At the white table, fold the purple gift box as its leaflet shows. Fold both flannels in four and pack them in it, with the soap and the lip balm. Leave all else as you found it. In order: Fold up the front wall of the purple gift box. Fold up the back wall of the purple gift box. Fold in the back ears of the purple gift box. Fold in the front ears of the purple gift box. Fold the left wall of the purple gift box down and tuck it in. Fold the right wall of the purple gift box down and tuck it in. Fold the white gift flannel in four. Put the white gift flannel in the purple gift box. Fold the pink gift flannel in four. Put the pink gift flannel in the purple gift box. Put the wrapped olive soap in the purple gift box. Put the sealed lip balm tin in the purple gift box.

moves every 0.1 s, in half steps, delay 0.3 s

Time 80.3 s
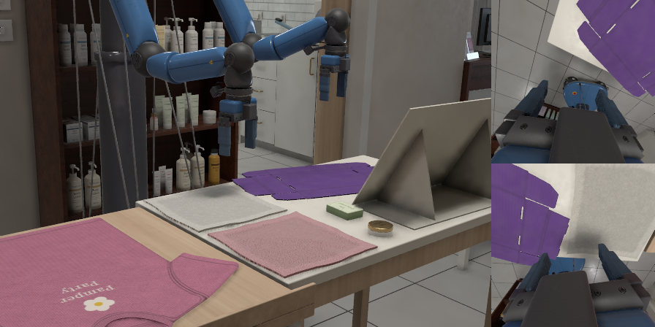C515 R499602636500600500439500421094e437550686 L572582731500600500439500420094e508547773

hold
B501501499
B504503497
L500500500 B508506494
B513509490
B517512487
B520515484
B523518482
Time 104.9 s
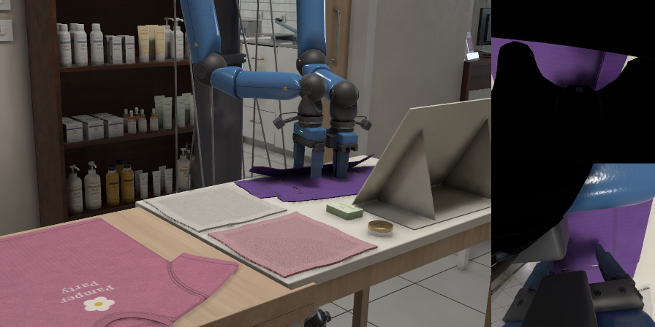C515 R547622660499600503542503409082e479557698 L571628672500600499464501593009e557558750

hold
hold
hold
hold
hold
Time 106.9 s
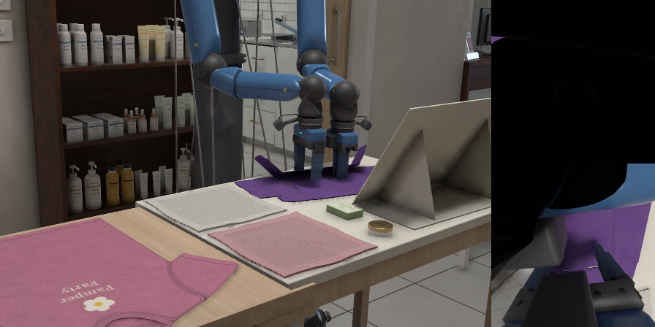C515 R547623660500600502541502409081e479558699 L571628672500600500464501593009e557558750

R495488509
R494488512
R493490514
R493492517
R493494517
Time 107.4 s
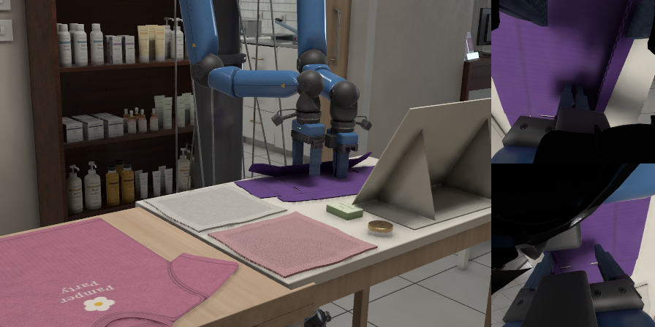C515 R546620662500600501542500409081e476558700 L571628672500600500464500593009e557558750

R492496520
R492496520
R492494520
R492492520
R492492520
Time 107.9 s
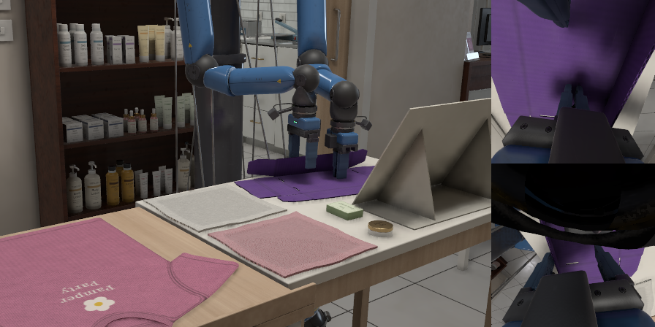C515 R543617667500600500542500409080e472559703 L571628672500600500464500593009e557558750

R492490520
R494488516
R497490512
R498494505
hold
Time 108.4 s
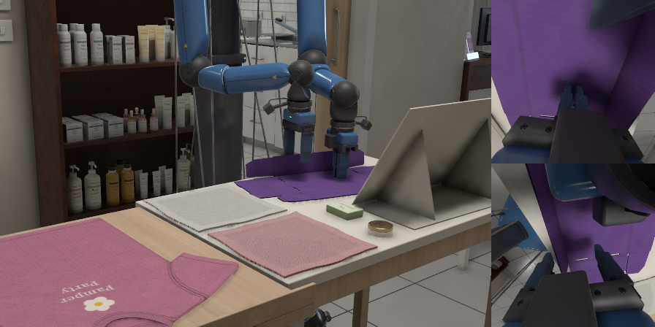C515 R540614673500600500542500409080e468559705 L571628672500600500464500593009e557558750

hold
hold
hold
R505500491
R510498484
R513498476
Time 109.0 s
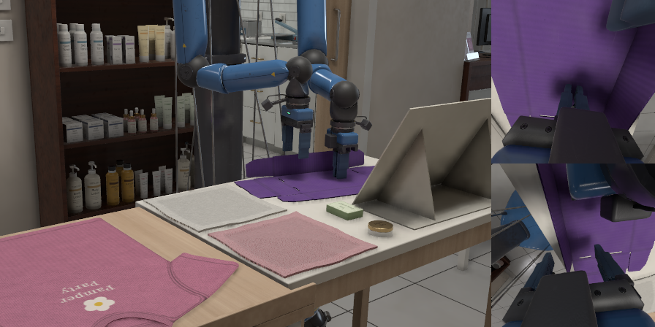C515 R540613675500600500542500409080e466559706 L571628672500600500464500593009e557558750

R515500471
R518500467
R517500465501500502500
R520502459
R521506452503500501500
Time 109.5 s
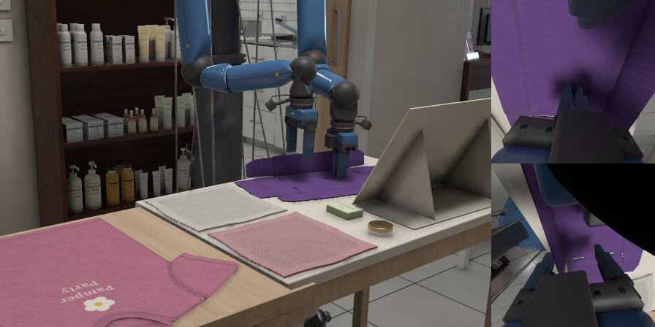C515 R542612670500600500542500409080e470559704 L571628672500600500464500593009e557558750

R526508443
R530510437503500501500
R531512434
R531514434503500501500
R528516438
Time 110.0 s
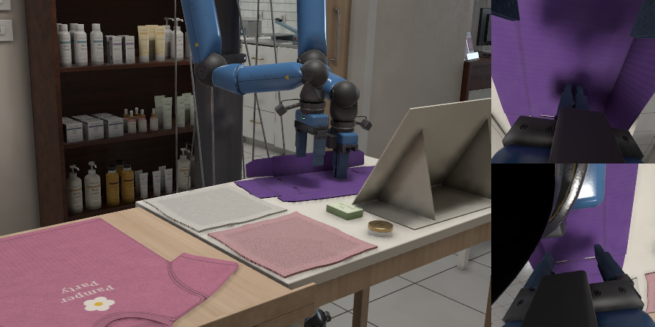C515 R548613657499600502542502409080e479557698 L571628672500600500464500593009e557558750

R527516445501500502500
R520516457
R516516468
R509518478502502499500
R505518487
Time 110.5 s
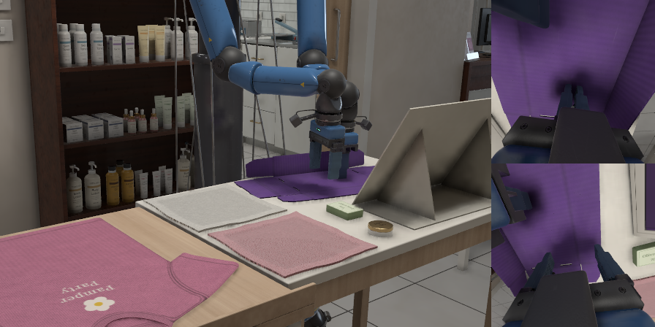C515 R556617641498600504542505409080e493552686 L571628672500600500464500593009e557558750

R505520491
R506522493
R504522494
R502522495501500502500
R502518495
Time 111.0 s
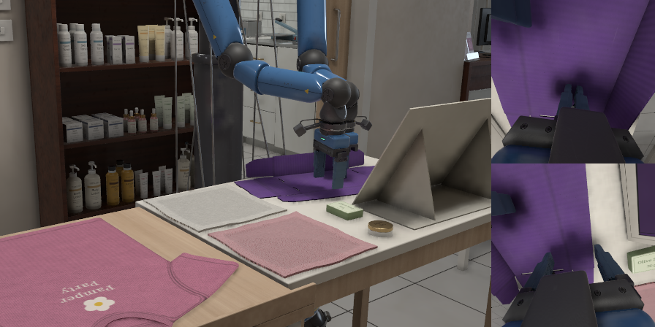C515 R558622637498600505541505409080e497549682 L571628672500600500464500593009e557558750

R505512496
hold
R502504499
hold
hold
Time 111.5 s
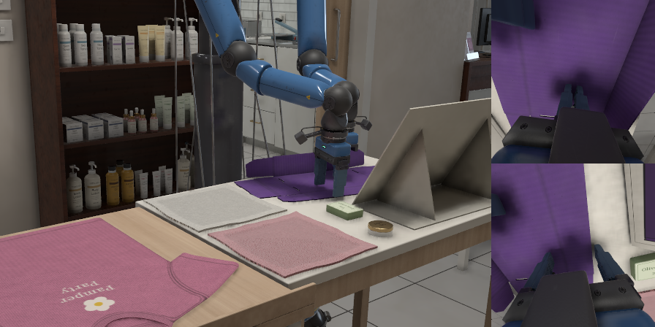C515 R558626636497600505541506409080e499548680 L571628672500600500464500593009e557558750

R501502497
R501504497
hold
R501506497
R501506497
R501506497
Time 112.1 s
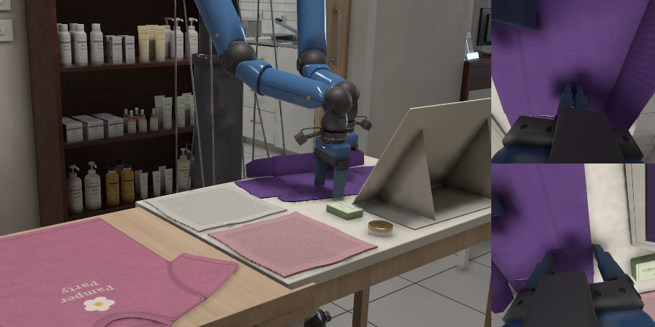C515 R558627636497600505541506409080e499548680 L571628672500600500464500593009e557558750

R504506498
R502506499
R502506499
R501508497
hold
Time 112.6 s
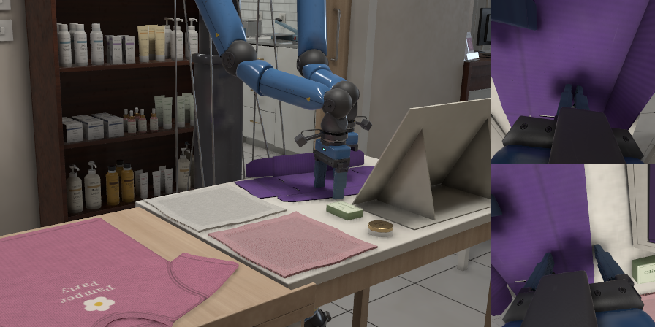C515 R558628636497600505541506409080e499547680 L571628672500600500464500593009e557558750

R501502497
hold
R501502497 L501516502
hold
hold
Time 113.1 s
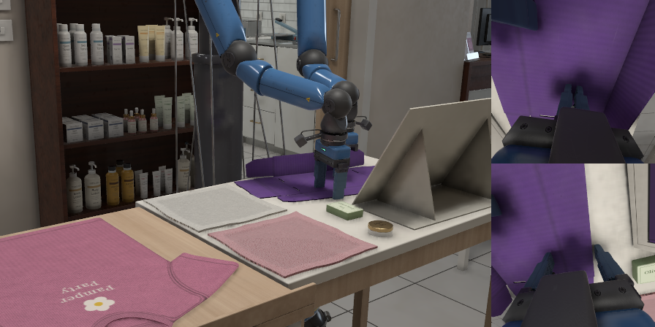C515 R558628636498600505541506409080e499547680 L571628672500600500464500593009e557558750

hold
L501518502
R500502500 L501520502
L501522502
L501524502
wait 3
R503502496500498500500
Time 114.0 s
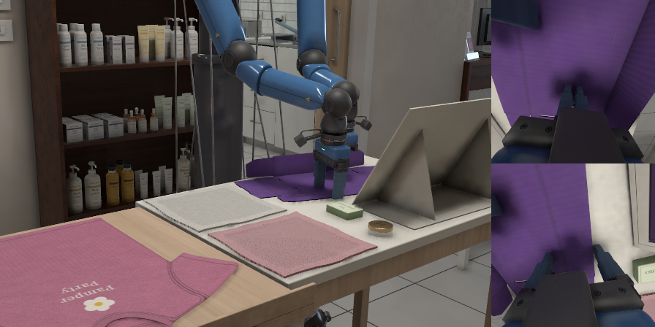C515 R558628637497600505541506409080e499547680 L571628672500600500464501593009e557558750

R502504499
R499504503
R499502503
R499502503
R501502502
R499502503
hold
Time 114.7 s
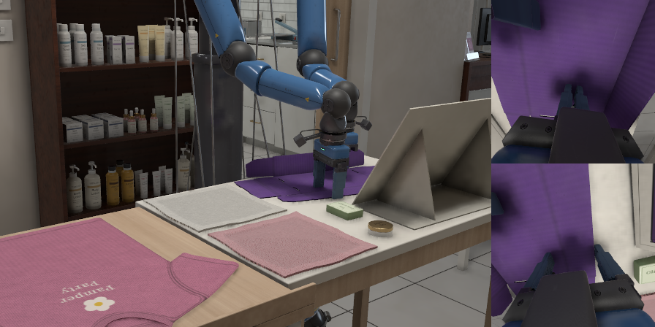C515 R558628637498600505542505409080e499548681 L571628672500600500464500593009e557558750

hold
R500502504
R498502505503500501500
R498502505
R498502505
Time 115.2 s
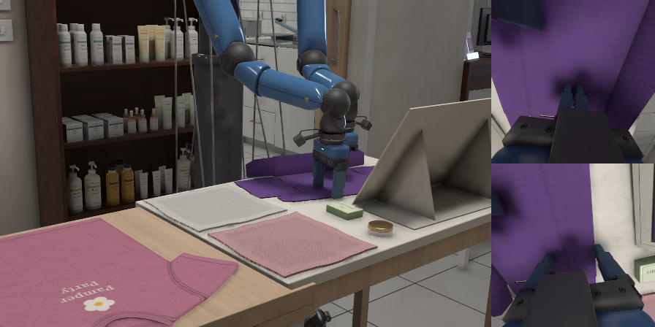C515 R558628637498600504542505409082e498548681 L571628672500600500464500593009e557558750

R498500505
R498498505
R498496505
R498494505
R499494507
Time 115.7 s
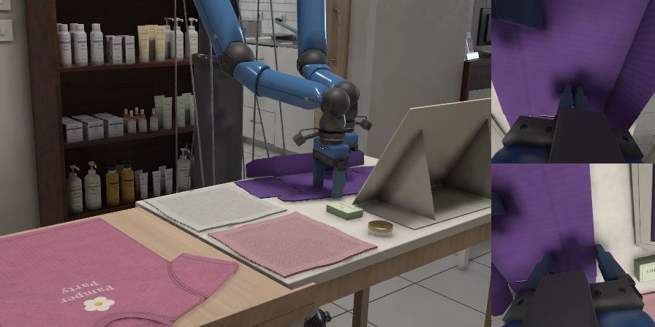C515 R558627637498600504542505409082e498549681 L571628672500600500464500593009e557558750

R499494507
R499494507
R497494508
R497492508
R497490508 L503522501
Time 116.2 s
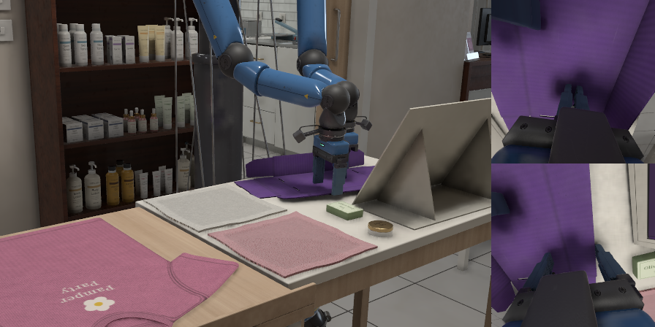C515 R558625638498600504542505409082e497549682 L571628672500600500464500593009e557558750

R497490508
R497490508
R498490510
R498490510
R498492510
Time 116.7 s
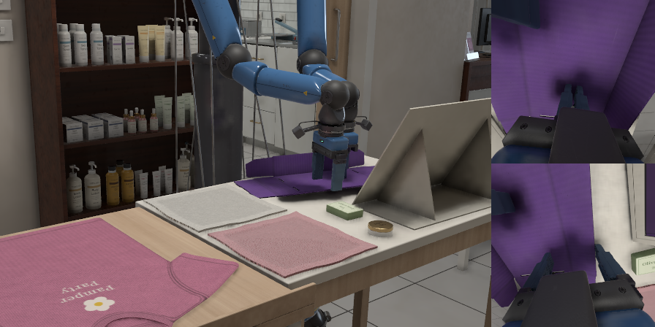C515 R557623638498600504542505409082e496550683 L571628672500600500464500593009e557558750

R498492510
R498492510
R498492510
R498494510
R499496507
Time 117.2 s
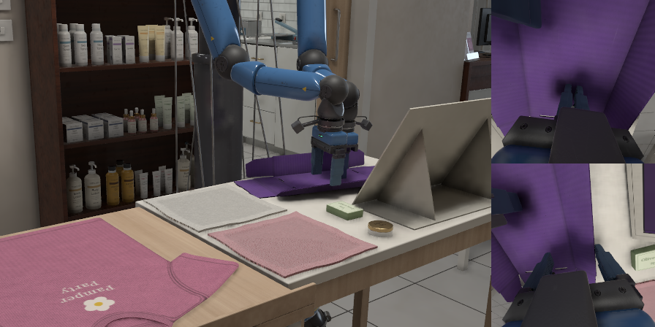C515 R557620640498600504542505409082e495551684 L571628672500600500464500593009e557558750

hold
R500502504
hold
hold
R502504499
